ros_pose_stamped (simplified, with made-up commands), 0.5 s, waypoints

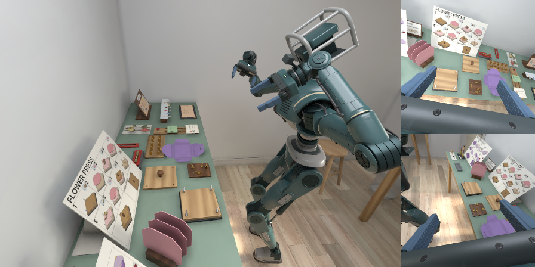R 338 -140 432, 11 87 -47, 92 9 39, 110. L 298 334 504, 80 7 -60, 19 -97 14, 110. Base. Camera 383 1039 754, 13 -85 -51, -98 -17 5
right_pose: {position: {x: 0.3377, y: -0.1400, z: 0.4317}, orientation: {x: -0.500, y: -0.698, z: -0.451, w: 0.244}}
right_gripper: {position: 0.1100}
left_pose: {position: {x: 0.2978, y: 0.3343, z: 0.5044}, orientation: {x: 0.887, y: 0.117, z: 0.447, w: 0.021}}
left_gripper: {position: 0.1100}
base: {forward: 0.0000, left: 0.0000, turn_left: 0.000}

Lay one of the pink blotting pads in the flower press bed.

right_pose: {position: {x: 0.3374, y: -0.1409, z: 0.4318}, orientation: {x: -0.499, y: -0.698, z: -0.452, w: 0.244}}
left_pose: {position: {x: 0.2971, y: 0.3334, z: 0.5048}, orientation: {x: 0.887, y: 0.117, z: 0.447, w: 0.020}}
base: {forward: 0.0390, left: 0.0291, turn_left: -0.049}
